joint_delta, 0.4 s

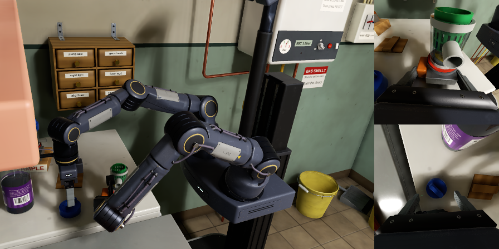R joints -12 76 37 35 -54 87 -143, 638 16 75, 0 0 -100, -4 -100 0, 89. L joints -4 63 -14 79 51 75 39, 493 24 18, -29 -84 -47, -95 32 0, 93. Torso joints 514. Base. Camera 723 897 765, -43 -79 -44, -90 43 10

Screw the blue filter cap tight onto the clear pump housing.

R502502499504500495502500 L497499498501498497502490 B500500500
